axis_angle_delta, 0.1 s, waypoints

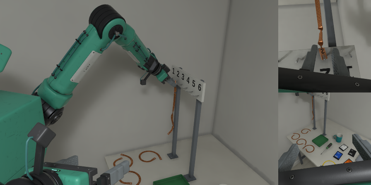R 486 -92 1390, 14 94 -30, 97 -8 21, 110. L 457 765 1254, 53 55 -65, -55 80 23, 30. Camera 690 -434 1708, -30 87 -39, 94 33 1

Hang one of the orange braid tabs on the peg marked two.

left position: -1.3 -1.0 0.0; rotation: 0.20 0.87 -0.46 0.4; gripper: 3.4
